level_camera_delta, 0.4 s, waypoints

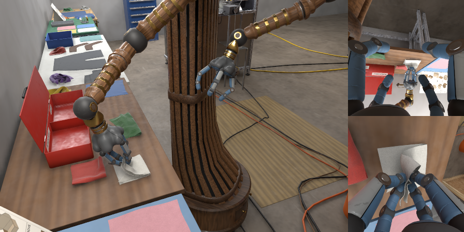R -227 685 820, 34 93 12, 86 -25 -44, 5, tips 0 -11 179, 14 2 182, -1 14 182, -11 -2 180. L 158 539 1132, -47 82 -32, 88 40 -27, 99, tips 0 59 179, 60 0 179, 0 -60 179, -60 0 179. Base. Camera 1599, -2 51 86, 100 3 0

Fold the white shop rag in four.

R486523494508500480495t500514492i474498485m500475485r522501486 L500500500500500500501t500500500i500500500m500500500r500500500 B500500500
